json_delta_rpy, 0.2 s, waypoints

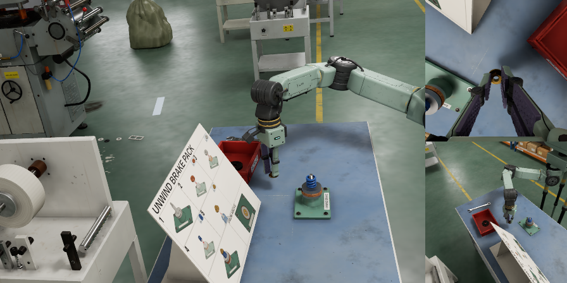R 720 141 71, 1 0 -100, 61 -79 1, 16. Base. Camera 452 1423 830, 29 -85 -44, -96 -26 -13

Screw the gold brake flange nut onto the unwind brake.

{"arm": {"position": {"x": -10.6, "y": 6.6, "z": 19.7}, "rotation": {"roll": -0.2, "pitch": -0.4, "yaw": 26.9}, "grip": 0.08}, "base": {"forward": 0.0, "left": 0.1, "turn_left": 0.0}}
